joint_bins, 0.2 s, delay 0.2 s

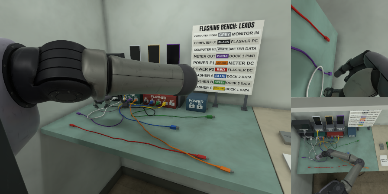R joints 48 75 117 112 -62 -34 -98, 485 -156 73, 60 19 -78, -12 98 14, 13, tips 13 21 105, 13 57 105, 5 36 63, -8 34 55. Torso joints 737. Base. Camera -268 -265 362, 94 -14 -33, -16 -99 -5

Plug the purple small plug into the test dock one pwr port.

137 118 130 122 128 111 124 42 128 128 128 128 128 128 128 128 128 128 128 128 128 128 128 128
